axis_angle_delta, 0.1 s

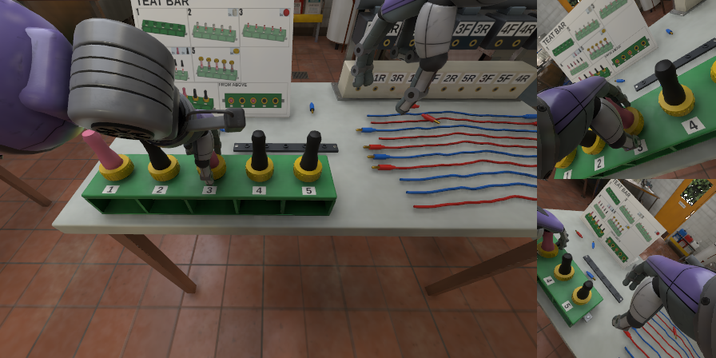R 465 -150 1036, 0 0 -100, 93 37 0, 59, tips 15 10 124, 24 84 125, 6 84 125, -10 40 66. L 466 106 894, 0 0 -100, -100 -8 0, 56, tips 15 -11 124, 24 -82 125, 7 -82 125, -10 -40 66. Base. Head 0 50. Camera 197 0 1171, 64 0 -77, 0 -100 0

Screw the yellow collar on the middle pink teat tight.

right position: 0.0 0.0 0.0; rotation: 0.98 -0.21 0.02 0.1; gripper: 6.0; thumb: 0.0 0.0 0.0; middle: 0.0 0.0 0.0; ring: -0.1 0.1 0.0
left position: 0.1 0.0 0.0; rotation: 0.02 0.00 1.00 27.1; gripper: 5.6; thumb: 0.0 0.0 0.0; index: 0.0 0.0 0.0; middle: 0.0 0.0 0.0; ring: 0.0 0.0 0.0
base: 0.0 0.0 0.0
